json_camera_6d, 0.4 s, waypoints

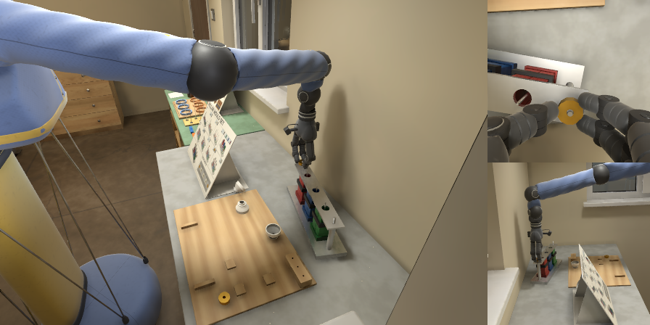R 230 -8 1048, 4 84 54, -23 -52 82, 21, tips 0 -23 176, 15 20 177, -15 21 178. Base. Camera 1471, -4 -84 -54
{"arm": {"position": [0.230, -0.008, 1.048], "rotation": [-0.972, 0.161, -0.171, -0.231, -0.519, 0.823], "gripper": 0.021, "thumb": [0.000, -0.023, 0.176], "index": [0.015, 0.020, 0.177], "middle": [-0.015, 0.021, 0.178]}, "base": [0.000, 0.000, 0.000]}

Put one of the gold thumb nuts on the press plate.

{"arm": {"position": [0.227, -0.008, 1.050], "rotation": [-0.828, -0.274, 0.489, 0.558, -0.468, 0.685], "gripper": 0.007, "thumb": [0.000, -0.013, 0.173], "index": [0.015, 0.014, 0.175], "middle": [-0.015, 0.013, 0.176]}, "base": [0.000, 0.000, 0.000]}
